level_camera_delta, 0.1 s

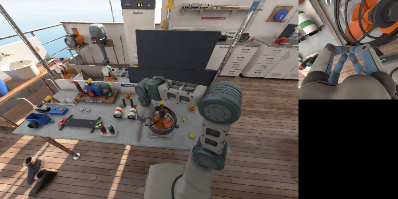R -20 548 362, 0 100 0, 25 0 -97, 12, tips 0 -16 157, 16 0 158, 0 16 158, -16 0 158. Base. Head 9 45. Camera 734, 0 71 71, 100 0 0

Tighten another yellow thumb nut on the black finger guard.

R500507500500478500501t500500500i500500500m500500499r500500500 B500500500
